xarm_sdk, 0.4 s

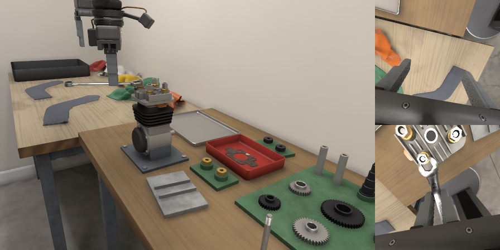R 392 32 202, 0 -1 -100, -31 -95 1, 13. L 419 281 266, 0 1 -100, -100 -6 0, 90. Base. Camera 234 -590 339, 47 80 -37, 87 -49 3
right.set_servo_cartesian([392.0, 32.5, 201.8, 179.7, -0.2, -17.8])
right.set_gripper_position(104)
left.set_servo_cartesian([419.1, 281.0, 265.9, -179.9, 0.4, -86.5])
left.set_gripper_position(694)
base.move(0.0, 0.0, 0.0)

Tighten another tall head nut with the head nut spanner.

right.set_servo_cartesian([408.2, 46.6, 225.3, 179.9, 0.1, -35.2])
right.set_gripper_position(0)
left.set_servo_cartesian([419.0, 281.3, 265.9, -179.9, 0.3, -86.5])
base.move(-0.1, 0.0, 0.0)
